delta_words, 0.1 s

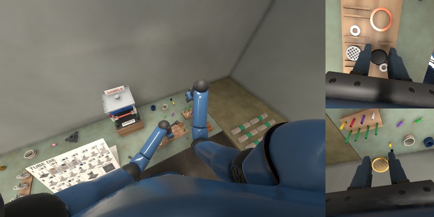R 197 591 511, -1 92 38, -94 12 -30, 35. L 65 843 353, 25 96 14, 39 3 -92, 34. Base. Camera 902, 0 81 59, 100 0 0

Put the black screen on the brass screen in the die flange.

R up 1 near 1 tipaway 0 close 11 L left 33 up 33 near 13 tipaway 3 cw 8 tipleft 3 close 11 B500500500
